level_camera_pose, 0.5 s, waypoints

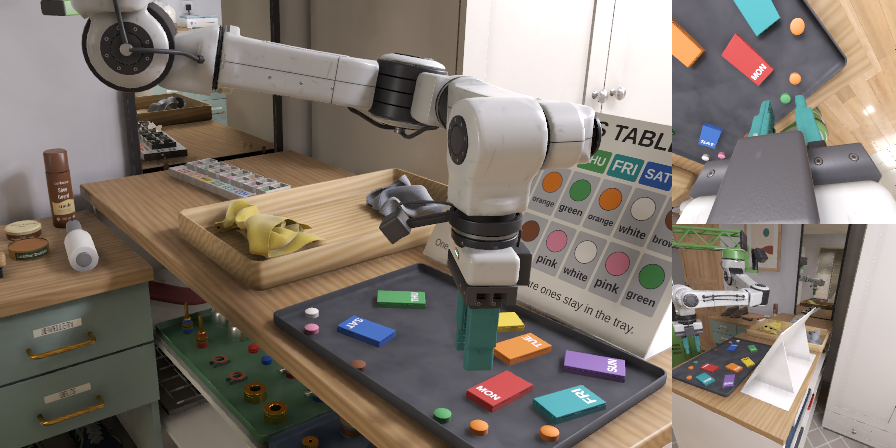R 144 371 641, -1 100 0, 4 0 -100, 29. Base. Camera 464, 0 34 94, 100 0 0
R536593410499600500504500400029 B500500500

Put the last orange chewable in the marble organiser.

R538605405500600500504500400029
